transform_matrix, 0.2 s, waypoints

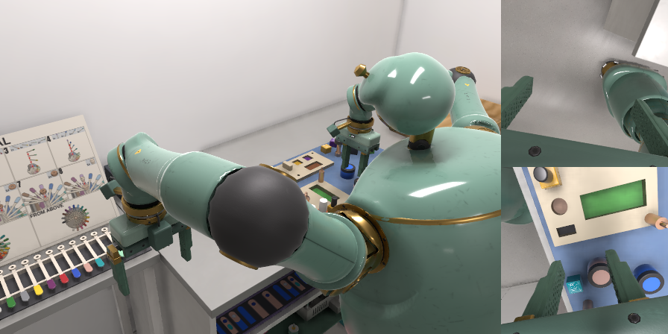R 403 -225 120, 0 1 -100, 100 -6 0, 47. L 328 437 217, 0 0 -100, 0 -100 0, 110. Base. Camera -184 672 745, 64 -56 -52, -66 -75 0
right matrix: 0.057 0.998 -0.003 0.403 0.998 -0.056 0.013 -0.225 0.013 -0.004 -1.000 0.120; gripper: 0.047
left matrix: 1.000 0.000 -0.003 0.328 0.000 -1.000 -0.001 0.437 -0.003 0.001 -1.000 0.217; gripper: 0.110
base: 0.000 0.000 0.000

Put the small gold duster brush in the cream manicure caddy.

right matrix: 0.056 0.998 -0.004 0.400 0.998 -0.056 0.005 -0.278 0.004 -0.004 -1.000 0.123
left matrix: 1.000 0.000 -0.003 0.328 0.000 -1.000 0.000 0.438 -0.003 0.000 -1.000 0.217
